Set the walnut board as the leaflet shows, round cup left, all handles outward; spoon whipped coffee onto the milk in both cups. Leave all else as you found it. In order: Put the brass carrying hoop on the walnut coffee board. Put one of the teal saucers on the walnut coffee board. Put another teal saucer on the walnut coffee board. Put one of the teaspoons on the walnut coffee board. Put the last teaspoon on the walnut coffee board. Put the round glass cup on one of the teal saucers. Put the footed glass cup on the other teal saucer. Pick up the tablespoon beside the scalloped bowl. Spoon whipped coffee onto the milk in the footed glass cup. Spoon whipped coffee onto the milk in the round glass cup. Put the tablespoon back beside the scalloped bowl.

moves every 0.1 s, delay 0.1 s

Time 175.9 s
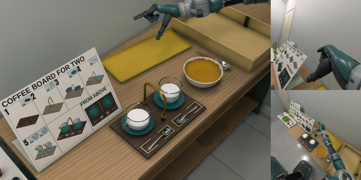C547 R510690511432565466428432514072t515487623i515606624m506543575r490540566l479539560e640669538

R525513516519480502500e511502501
R529521518519480497500e510501501
R534526521519481494500e510501501
R538531523518482490500e509500501
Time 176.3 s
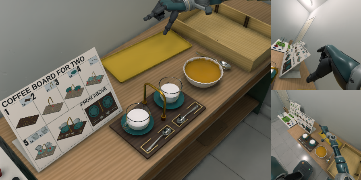C547 R519695518439572466432431475072t515487623i515606624m506543575r490540566l479539560e645669539

R542532526516483487500e508498501
R545533528515485485500e506500501
R547531531514487483500e506498501
R548528533512490481500e505496501
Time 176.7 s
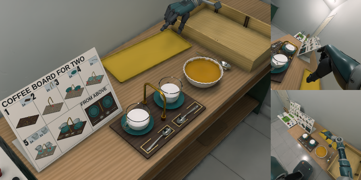C547 R537709530460587473432452445072t515487623i515606624m506543575r490540566l479539560e649669540

R548524533511492479500e505497500
R548520532510494479500e504499500
R546516529508496480500e504499500
R543511527506497482500e503498500
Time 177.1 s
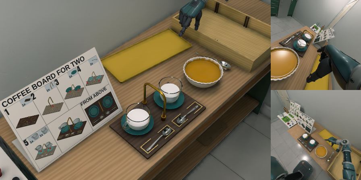C547 R558720545489598484430481431072t515487623i515606624m506543575r490540566l479539560e653668540

R539508523505498483500e502496500
R533505519505498485500e500497500
R527503514504499488500e500499500
R521501511502500491500
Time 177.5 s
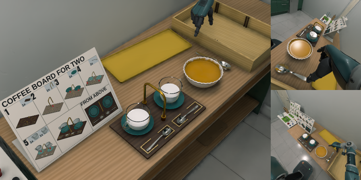C547 R576725555513599492430503428072t515487623i515606624m506543575r490540566l479539560e655667540

R516500507502500493500
R509500503
hold
R501499498500500499500
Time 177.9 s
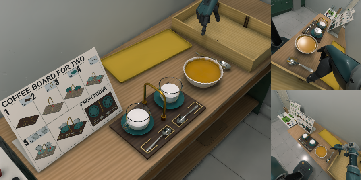C547 R583725560523597494431512429072t515487623i515606624m506543575r490540566l479539560e655666540

hold
hold
hold
hold
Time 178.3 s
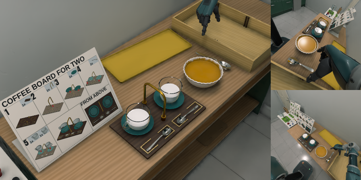C547 R584725560524597494431512429072t515487623i515606624m506543575r490540566l479539560e655666540

hold
R499499497
hold
R500499498
